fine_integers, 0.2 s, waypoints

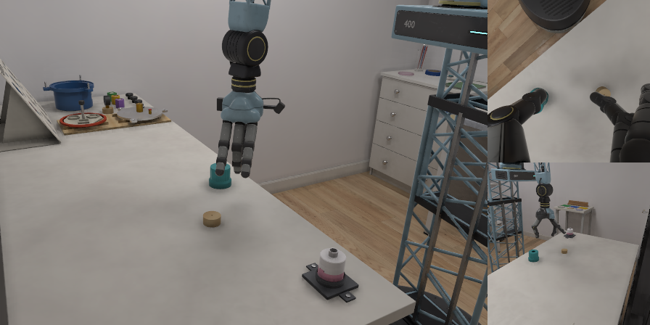R 554 -160 132, 0 0 -100, 51 86 1, 81, tips 0 -54 176, 30 125 157, 0 51 178, -30 122 160. Base. Camera 925 796 539, -34 -86 -38, -93 36 3
55382,-15966,13152,8219,30297,83,8118,0,-5353,17579,3034,12459,15692,0,5095,17832,-3034,12181,15959,0,0,0

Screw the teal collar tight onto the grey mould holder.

56081,-21930,12091,7098,30555,34,8179,0,-5431,17574,3034,12507,15687,0,5058,17834,-3034,12598,15547,-9,0,0
